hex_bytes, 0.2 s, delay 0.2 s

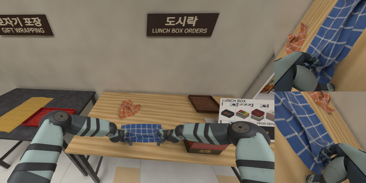R 174 683 403, 0 100 -3, -16 3 99, 48, tips 13 13 104, 17 73 104, 4 73 104, -11 66 103. L -90 683 402, -1 100 -4, -19 -4 -98, 49, tips 13 -12 104, 17 -74 103, 4 -73 103, -11 -66 103. Base. Camera 696, 0 55 83, 100 0 0

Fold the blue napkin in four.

8077D77FE80080080074480080080080C7D88067FE7DB8068008008008058227FB80080080071880080080080E82E80C7FD82680E800800800800800800
